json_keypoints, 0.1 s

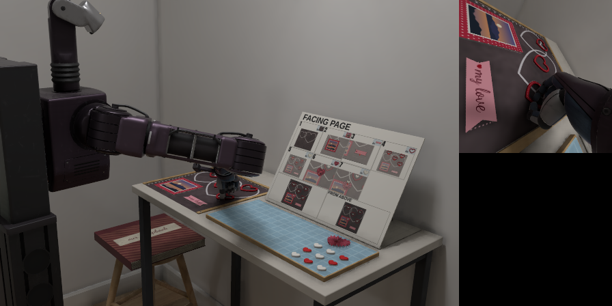R 509 -66 -1, 0 0 -100, 80 60 0, 0, tips 15 30 90, 16 45 91, 5 37 55, -8 35 48, -18 34 44. Base. Camera -481 -1122 564, 67 69 -27, 72 -69 1
{"arm": {"points": [509.0, -65.3, 118.8, 501.0, -71.6, -1.2, 516.9, -59.6, -1.2], "thumb": [14.9, 29.6, 89.8], "index": [16.1, 45.2, 91.3], "middle": [5.4, 37.3, 54.6], "ring": [-8.1, 35.2, 47.8], "little": [-17.9, 34.1, 43.5]}, "base": [0.0, 0.0, 0.000]}

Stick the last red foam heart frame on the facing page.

{"arm": {"points": [509.0, -65.3, 118.7, 498.6, -73.4, -1.3, 519.4, -57.7, -1.3], "thumb": [14.9, 25.3, 89.7], "index": [15.6, 51.4, 91.3], "middle": [5.3, 36.9, 54.8], "ring": [-8.2, 35.3, 47.6], "little": [-17.6, 34.1, 43.5]}}
